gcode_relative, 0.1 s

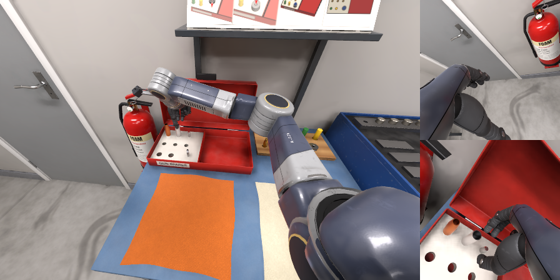R 656 -129 967, 0 0 -100, 86 -50 0, 39, tips 15 20 125, 24 74 126, 6 74 125, -10 40 66, -21 39 59. L 495 322 1176, 0 0 -100, -100 0 0, 96, tips 15 12 123, 21 -106 124, 4 -106 125, -13 -107 122, -28 -104 102. Base. Head -24 42. Camera 111 -32 1351, 68 -30 -67, -41 -91 0

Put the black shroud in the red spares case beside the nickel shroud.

T1 G91 G1 X-15.8 Y-6.1 Z3.3 A-0.1 B-0.2 C0.0 S39.5
T2 G91 G1 X-0.3 Y-0.5 Z0.2
